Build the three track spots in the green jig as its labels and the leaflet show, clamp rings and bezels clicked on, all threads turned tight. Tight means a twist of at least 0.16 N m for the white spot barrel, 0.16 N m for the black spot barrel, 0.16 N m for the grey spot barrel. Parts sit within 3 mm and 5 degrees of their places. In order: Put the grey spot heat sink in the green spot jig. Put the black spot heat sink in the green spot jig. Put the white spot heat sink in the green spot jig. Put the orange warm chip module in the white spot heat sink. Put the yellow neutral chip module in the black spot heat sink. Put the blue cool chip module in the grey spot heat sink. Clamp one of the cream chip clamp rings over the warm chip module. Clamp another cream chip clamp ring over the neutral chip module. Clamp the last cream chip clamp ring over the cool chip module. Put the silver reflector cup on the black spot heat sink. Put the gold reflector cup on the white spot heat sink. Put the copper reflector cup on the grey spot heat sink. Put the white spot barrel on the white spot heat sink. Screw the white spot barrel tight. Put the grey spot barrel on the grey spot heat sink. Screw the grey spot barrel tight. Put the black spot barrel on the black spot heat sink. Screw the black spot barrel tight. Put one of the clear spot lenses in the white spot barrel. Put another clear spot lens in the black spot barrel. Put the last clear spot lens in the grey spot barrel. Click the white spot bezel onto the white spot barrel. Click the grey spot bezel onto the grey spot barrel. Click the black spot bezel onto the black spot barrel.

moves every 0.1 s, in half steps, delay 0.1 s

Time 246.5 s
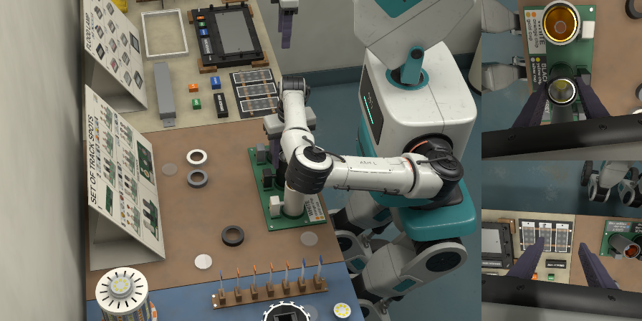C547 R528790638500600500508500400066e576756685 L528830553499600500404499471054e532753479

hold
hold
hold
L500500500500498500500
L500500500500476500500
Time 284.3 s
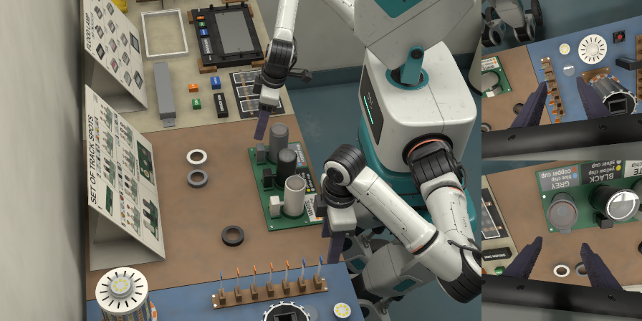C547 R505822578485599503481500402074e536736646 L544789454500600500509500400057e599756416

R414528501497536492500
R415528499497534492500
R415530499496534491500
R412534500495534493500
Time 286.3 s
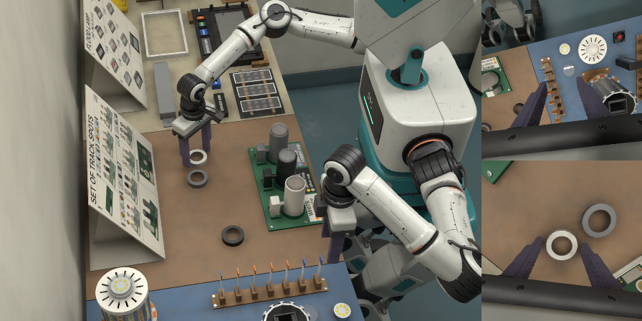C547 R464851578500600500435500424074e520762624 L544789454500600500509500400057e599756416

R500506500
hold
hold
R500500500502500501476
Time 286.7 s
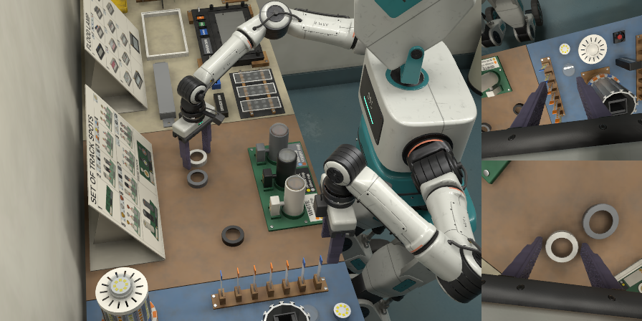C547 R464852578500600500435500424074e520762624 L544789454500600500509500400057e599756416

hold
hold
hold
hold
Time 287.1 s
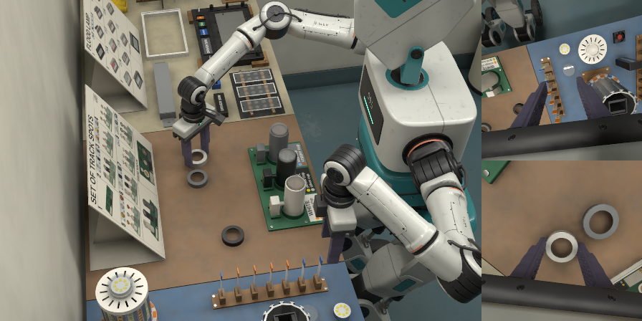C547 R464852578500600500435500424059e520762624 L544789454500600500509500400057e599756416

hold
R501480498
R508460493
R529444479
R552438464
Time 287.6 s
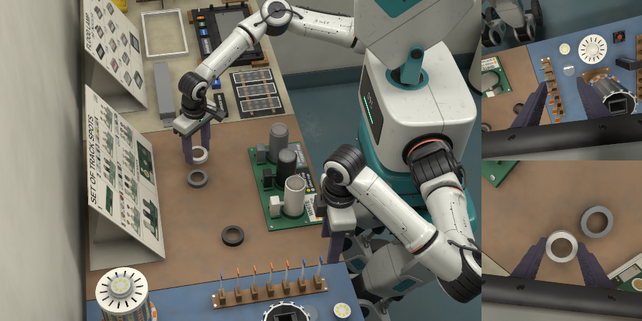C547 R466847577499600500435500424059e520760624 L544789454500600500509500400057e599756416

R567440451
R575446446
R578452443499500497500e513454491
R581456442e513456487
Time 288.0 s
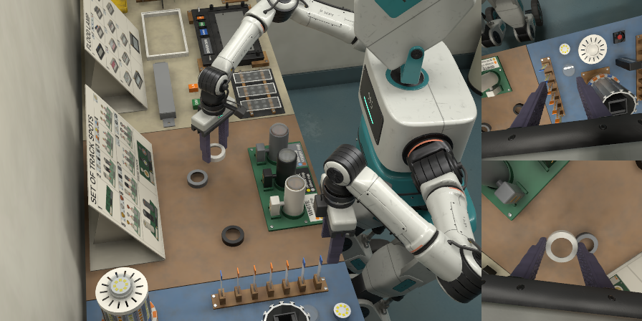C547 R482833565499600500435500424059e524747625 L544789454500600500509500400057e599756416

R581458442e514460482
R581458442e514462478
R579458441
R579458441
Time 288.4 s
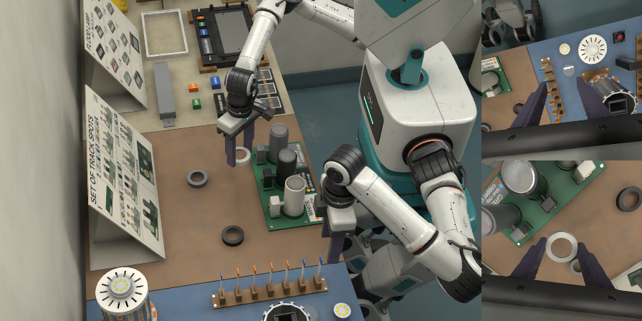C547 R498825554499600500435500424059e526740622 L544789454500600500509500400057e599756416

R579458441
R581458442
R581460442
R579466441e522468453
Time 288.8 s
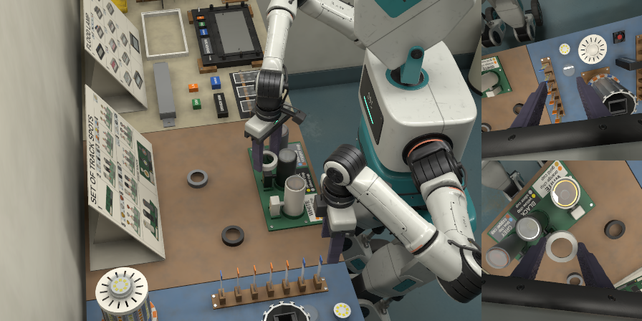C547 R515816541499600500435500424059e529733614 L544789454500600500509500400057e599756416

R578482443e521472450
R572498447
R546520467
R518532487
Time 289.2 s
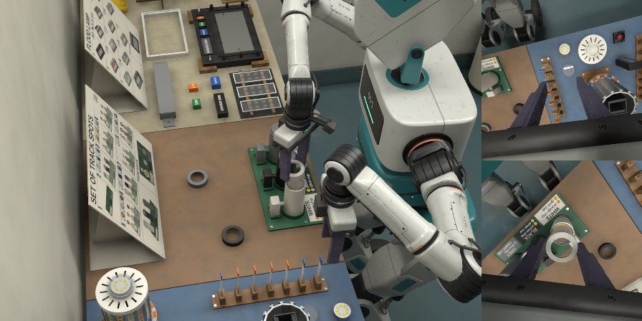C547 R531813529500600501435500424059e533727603 L544789454500600500509500400057e599756416

R503524499
hold
hold
hold
R498512499
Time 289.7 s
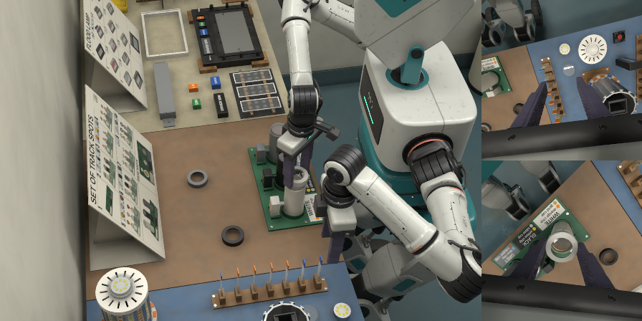C547 R532817529500600500435500424059e533729601 L544789454500600500509500400057e599756416

R498524499
R500528500
R500522500
R500520500
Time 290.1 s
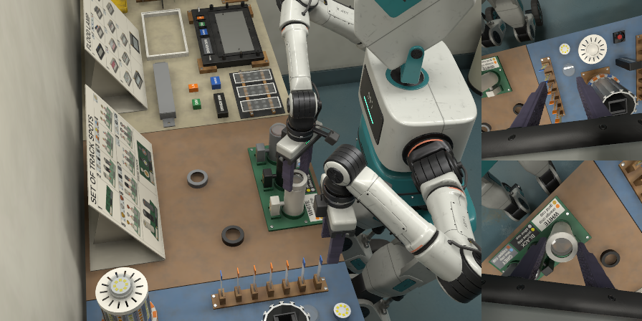C547 R532822529500600500435500424059e531731600 L544789454500600500509500400057e599756416

R500518500
R500520500
R500526500
L498502499
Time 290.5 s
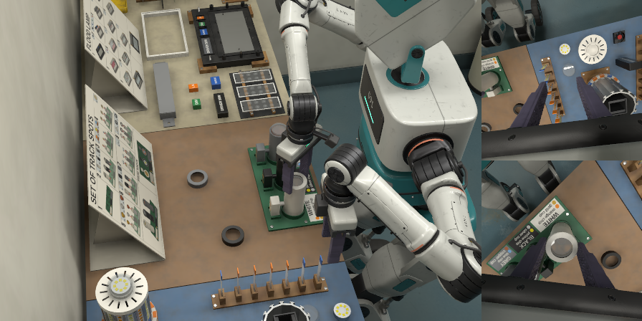C547 R532823529500600500435500424059e531731600 L544789454500600500509500400057e600756416

hold
R500510500
R500500500
R500494500
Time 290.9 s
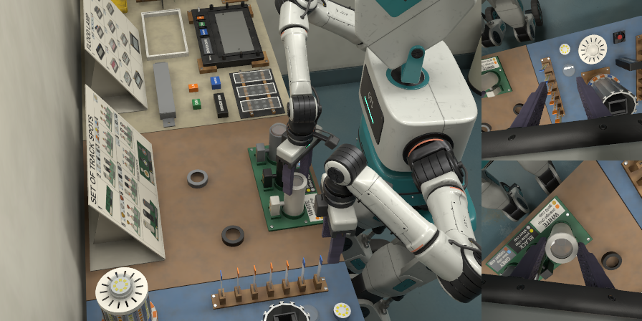C547 R532824529500600500436500423059e531732600 L544790454500600500509500400057e600756416

R500488500
hold
hold
hold
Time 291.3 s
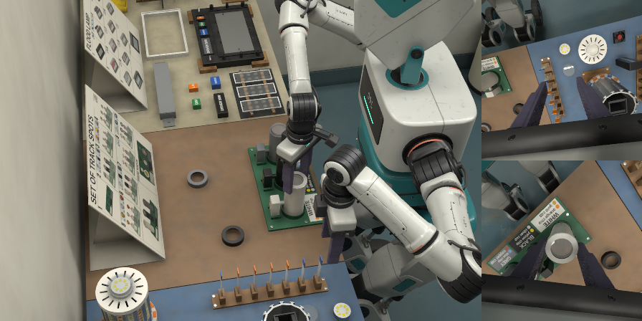C547 R532823529500600500436500424059e531731600 L544789454500600500509500400057e599756416

R500504500
R500508500500500500511
R500508500
hold
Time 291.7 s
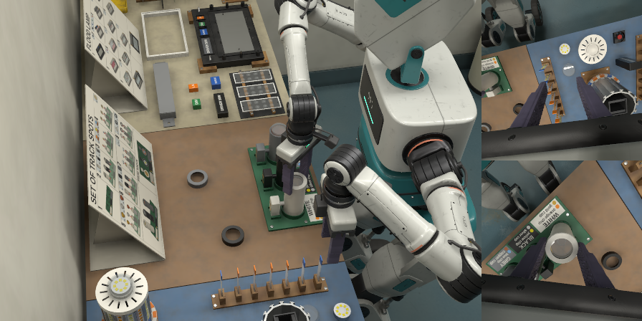C547 R532824529500600500436500423059e531732600 L544789454500600500509500400057e599756416

hold
hold
hold
R500496500
R500480500e509486505
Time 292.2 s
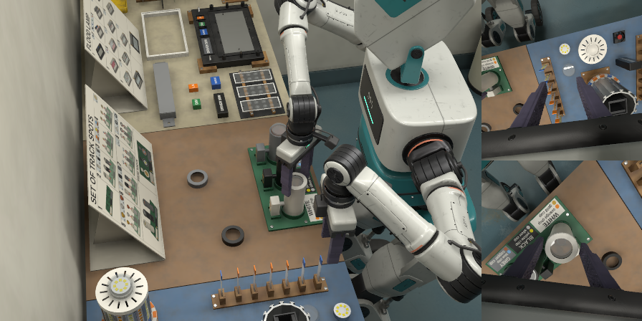C547 R532824529500600500436500424070e531732600 L544790454500600500509500400057e600756416

R495464502500500500504
R468462515500494500500
R439472527500486500500
R417498536500480500500
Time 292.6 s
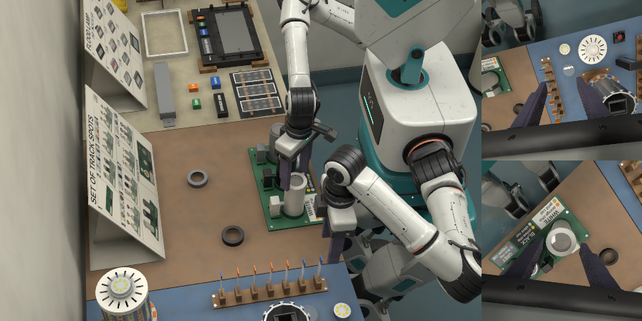C547 R529818530500600500437500422070e532730602 L544790454500600500509501400057e599756416

R410520540500476500500
R408532541500472500500
R407536542502468501500e479538523
R408538541501466503500
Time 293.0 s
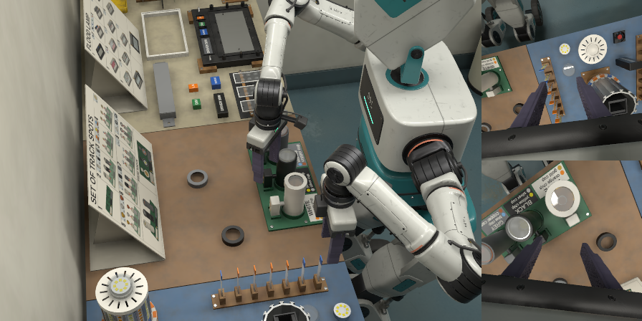C547 R511820538501600500452500412074e527737610 L544790454500600500509500400057e600756416

R409536539499466502500
R409538539499468502500
R410538540501468503500
R410540540502470501500
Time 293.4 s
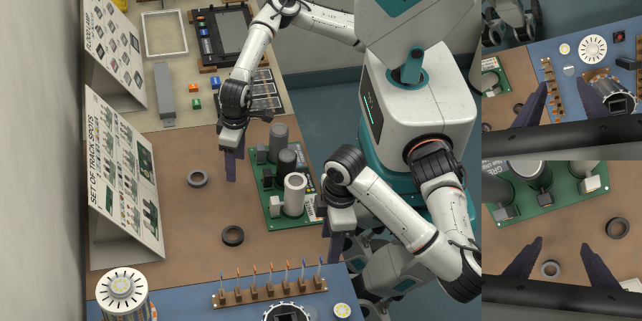C547 R490828547501600499475500403074e522747614 L544790454500600500509500400057e600756416

R411540538502474501500
R417546536501478503500
R426548532499482502500
R452546518499490502500
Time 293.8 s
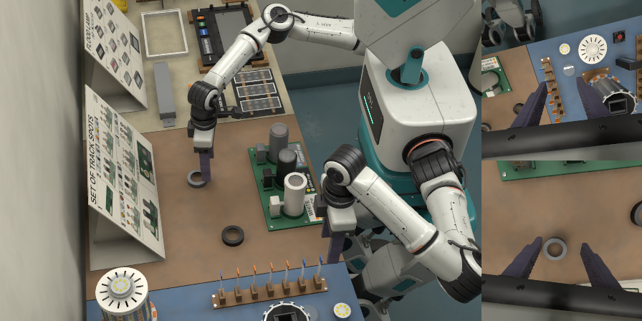C547 R472838555501600500495500400074e519758612 L544790454500600500509500400057e600756416

R479538505
R496522500501498503500
hold
hold
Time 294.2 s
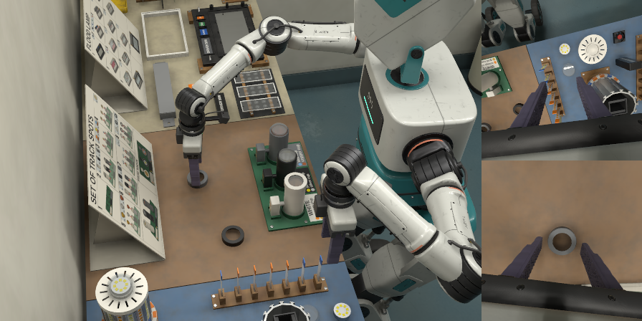C547 R465846558501600500500500400074e518765609 L544790454500600500509500400057e600756416

hold
R501512498
R501526498
R501530498
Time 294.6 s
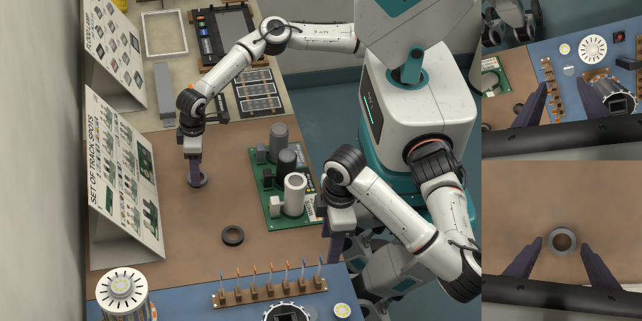C547 R465846558500600500500500400074e518765609 L544790454500600500509500400057e600756416

R500524500
R500516500499500502500
R500510500
hold
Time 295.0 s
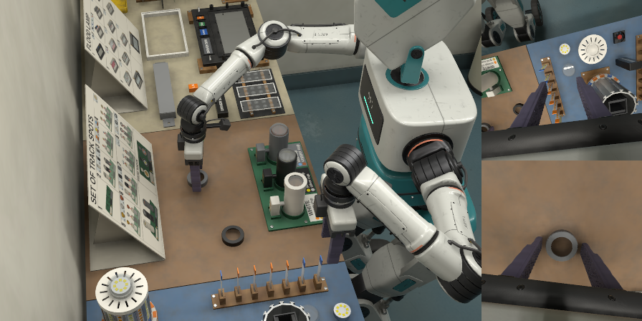C547 R465852558500600500500500400074e518768609 L544790454500600500509500400057e600756416

R500502500
R500500500500500500476
hold
hold
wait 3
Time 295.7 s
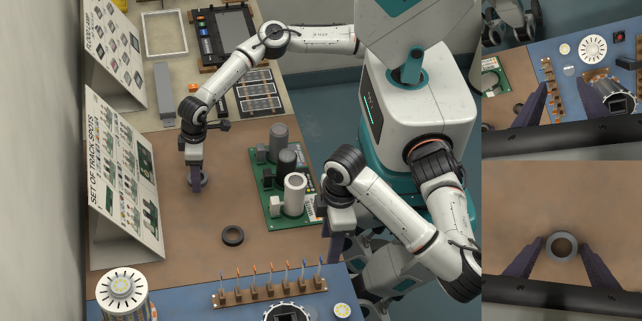C547 R465852558499600500500500400074e518768609 L544790454500600500509500400057e600756416

hold
hold
hold
hold
R500478500
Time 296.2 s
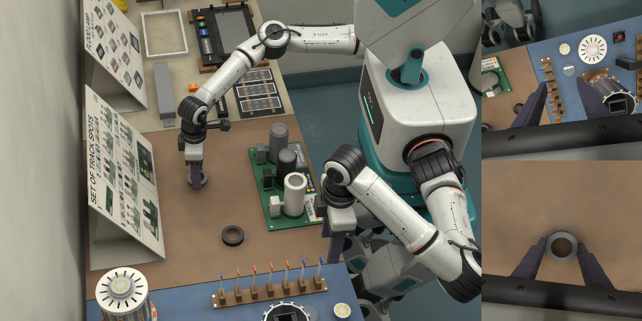C547 R465852558499600500500500400059e518768609 L544790454500600500509500400057e600756416

R506454501e502466505
R521430506
R540416514
R561418522
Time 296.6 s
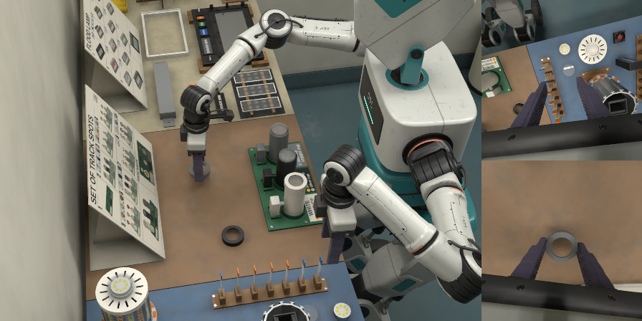C547 R470839559499600500500500400059e520758615 L544790454500600500509500400057e599756416

R576428527
R587440531
R596448533e532450565
R599456535e535454563
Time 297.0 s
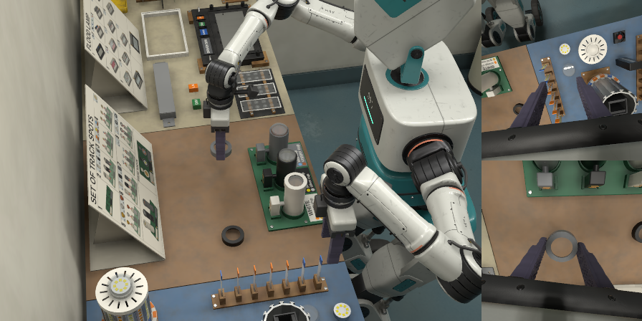C547 R485826565498600499500499400059e524748627 L544790454500600501509501400057e599756416

R599460535e537462559
R599462535e538470557
R601464536e539474556
R602468534e539476551
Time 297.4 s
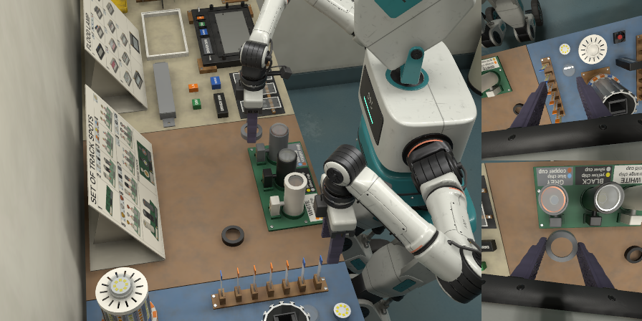C547 R507817572498600499500499400059e532739641 L544790454500600501509501400057e599756416

R594478532e536484545
R563502521e520498528
R529524510e504506511
R508522502
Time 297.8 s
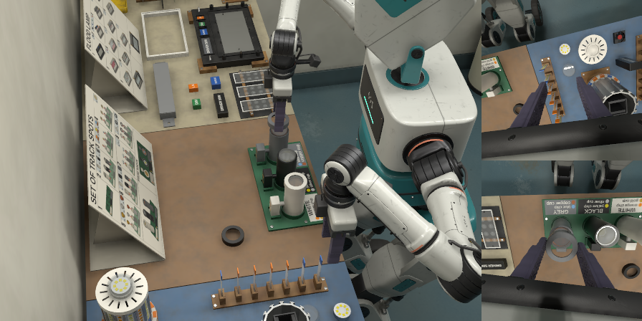C547 R523816578499600500500500400059e539736651 L544790454500600500509500400057e600756416

hold
hold
R500500500
R500502500
R500512500
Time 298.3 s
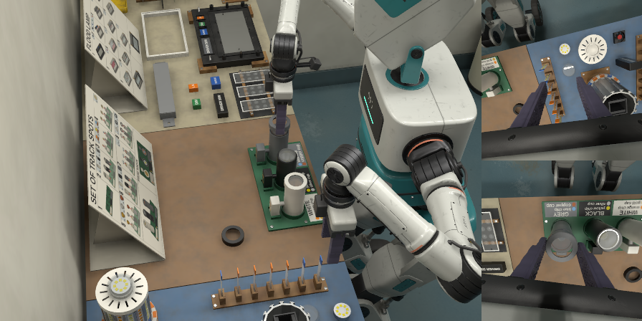C547 R523817578499600500500500400059e539737651 L544790454500600500509500400057e600756416

R500524500
R500526500
R500522500
R500518500
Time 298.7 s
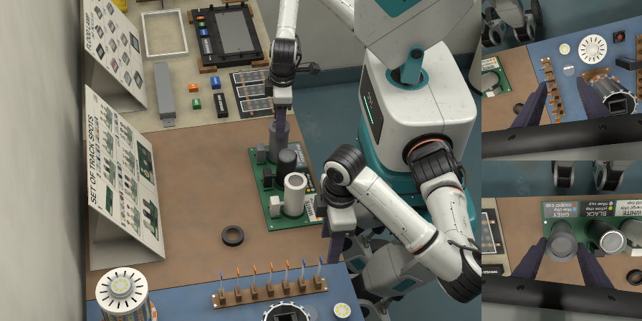C547 R523822578500600500500500400059e538738650 L544790454500600500509500400057e599756416

R500516500
R500520500
R500526500
R500526500
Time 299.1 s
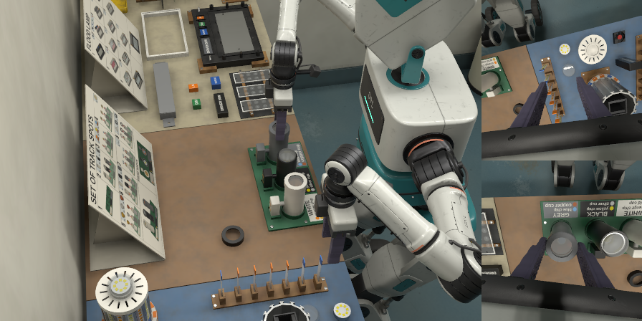C547 R524823578499600500500500400059e537739650 L544789454500600500509500400057e600756416

R500524500
R500516500499500497500
R500506500
R500500500
R500496500
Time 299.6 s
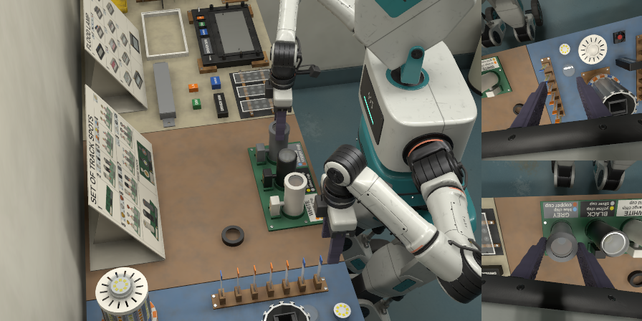C547 R523823578499600500500500400059e537739650 L544790454500600500509500400057e600756416

R500494500
hold
hold
hold
R500500500 L487512512500500500517
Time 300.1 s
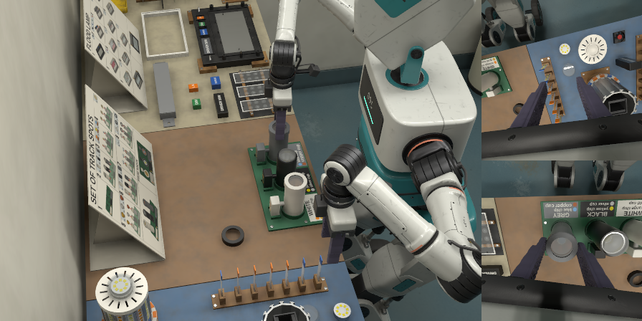C547 R523823578500600500500500400059e537739650 L544789454500600500509500400057e599756416

R500502500500500500511 L472526528
R500504500 L454542546500502500500
R500498500 L443554559
R500482500 L436560564500502500500
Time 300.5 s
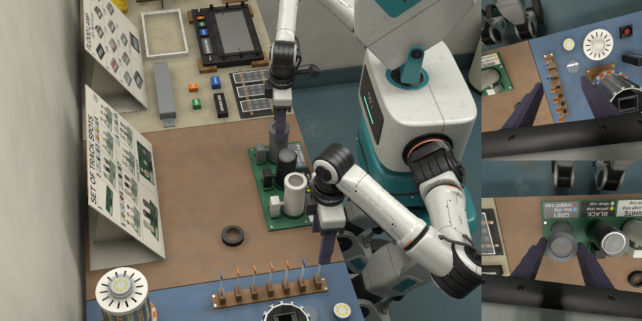C547 R523823578500600500500500400059e537739650 L538795460500600500508500400074e595753418

R502466505e514484507 L434562568500504500500
R502454530e530486529 L432562568501504503500
R504448558500498500500e546496555 L433562567501504503500
R508450578e556510571 L434562568502504501500
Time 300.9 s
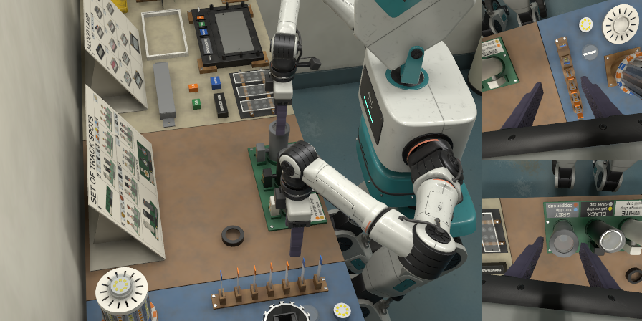C547 R524815582499600500500500400070e543737657 L522810476501600499506499400074e575745426

R508456587501496498500e559518573 L432562568501504503500
R507460591501496498500e562526567 L432562568503504504500
R507460593503496499500e562530563 L432562568503504504500
R507462593503496499500e560534555 L433564567
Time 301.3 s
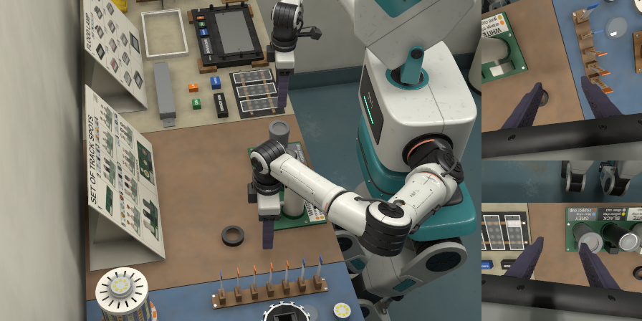C547 R525805601500600499503499400070e557743672 L508823490501600500502500400074e557745438

R507462593503496499500e557534547 L433564565501502503500
R507462593503496499500 L435566561501502503500
R507462593503496499500 L443566554501502503500
R506464590503496499500 L464560536e466526541
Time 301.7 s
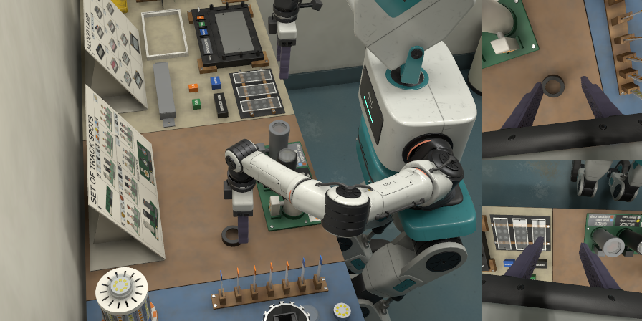C547 R527798619500600499506499400070e567749680 L496836503501600500501500400074e545750449

R507466584 L483546516
R506472564503498499500 L494524504
R502482544e519506507 L498508499
R500492522e512498504
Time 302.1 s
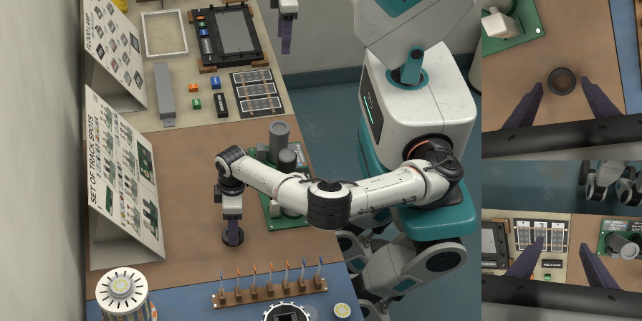C547 R528791636500600499508499400070e575757685 L491846508500600500501500400074e540754456

Re504494500
R500500500500500500500
hold
L500502500
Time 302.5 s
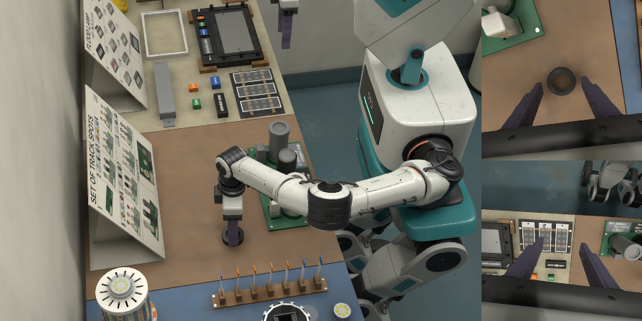C547 R528789638500600499508499400070e576756685 L491846507500600500501500400074e540754455

L497514501500502500500
L497526501
L500528500
L500524500
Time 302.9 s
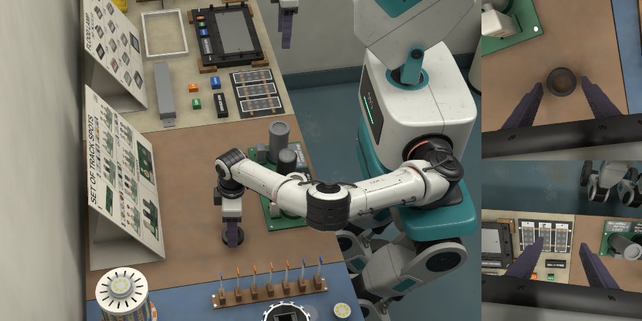C547 R528789638500600499508499400070e576756685 L491849508500600500500500400074e539756456

L500518500
L500510500
L500504500
hold
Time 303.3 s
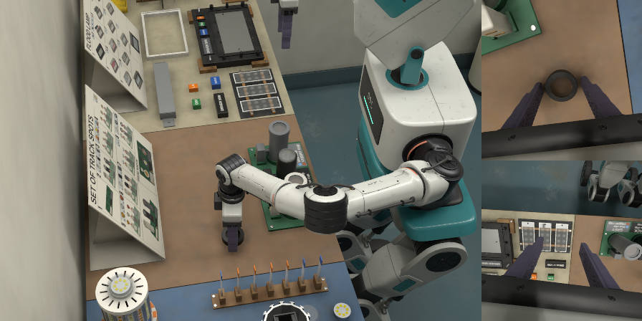C547 R528789638500600500508500400070e576756685 L491853507500600500500500400074e539758456

L500500500500500500476
hold
hold
hold
hold
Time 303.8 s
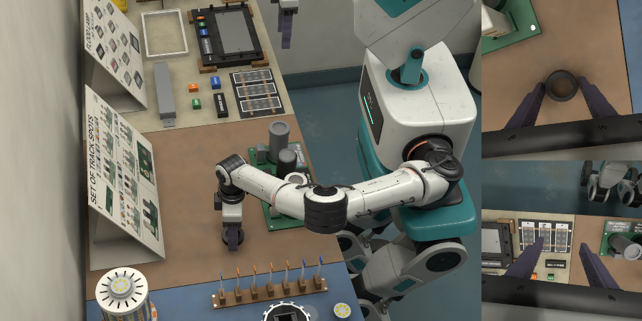C547 R528789638500600500508500400070e576756685 L491853507500600500500500400060e539758456

hold
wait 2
L502480501
L503456504
L512432515
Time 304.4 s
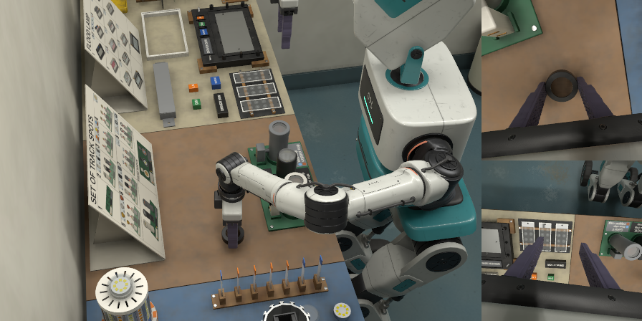C547 R528789638500600500508500400070e576756685 L491848508500600500500500400060e539756455

L525418531
L539418547e510446516
L548426560
L555438568
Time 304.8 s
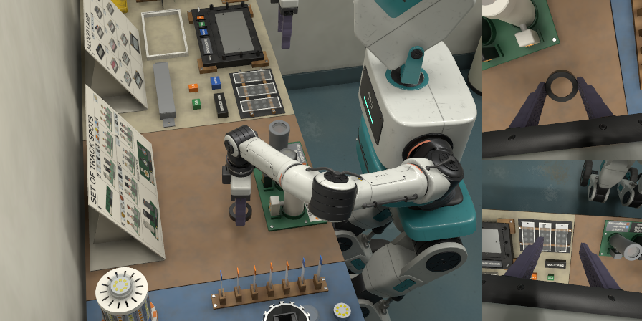C547 R528789638500600500508500400070e576756685 L497833515499600500500500400060e541748457

L559448573
L562456576
L563458579
L565460580
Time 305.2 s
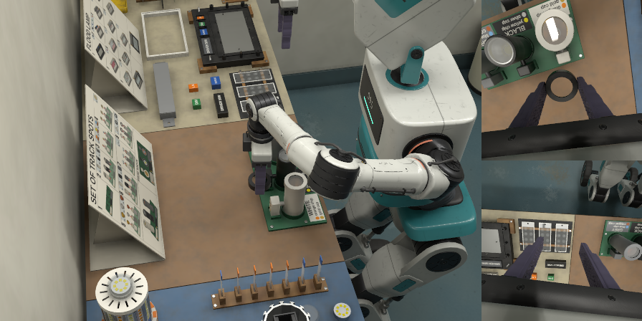C547 R528789638500600500508500400070e576756685 L512821534499600500500500400060e541738466

L565462580e501464555
L562468576e501468559
L558478572e501476556
L538504549e498492539
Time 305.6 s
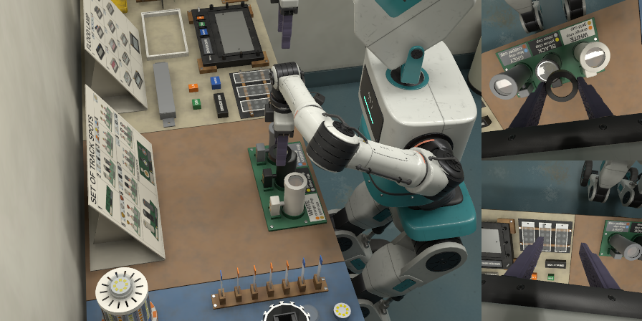C547 R528789638500600500508500400070e576756685 L524814549499600500500500400060e542732476

L518524522
R498500499 L504520506
hold
L500500500
